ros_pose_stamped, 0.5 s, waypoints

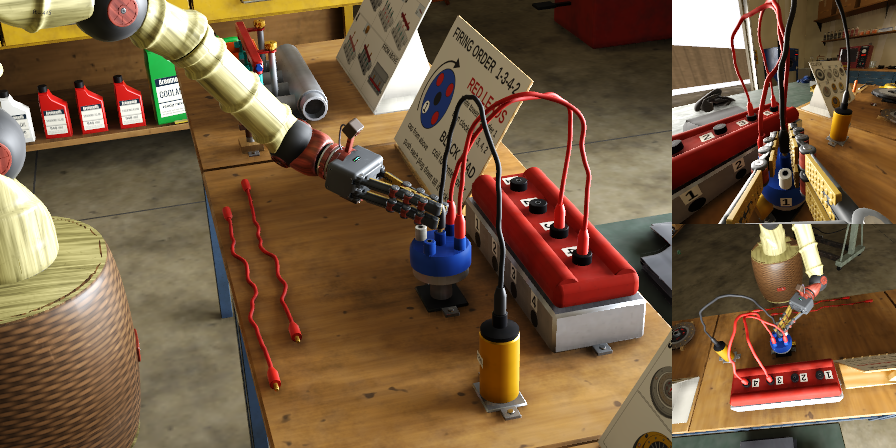R 695 -27 163, 66 -71 -24, -73 -68 1, 15. Camera 213 -1482 951, 19 86 -47, 97 -25 -6
pose: {position: {x: 0.6954, y: -0.0269, z: 0.1628}, orientation: {x: 0.723, y: -0.310, z: 0.564, w: 0.252}}
gripper: {position: 0.0154}

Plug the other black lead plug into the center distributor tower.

pose: {position: {x: 0.6942, y: -0.0273, z: 0.1473}, orientation: {x: 0.725, y: -0.310, z: 0.561, w: 0.252}}
gripper: {position: 0.0000}
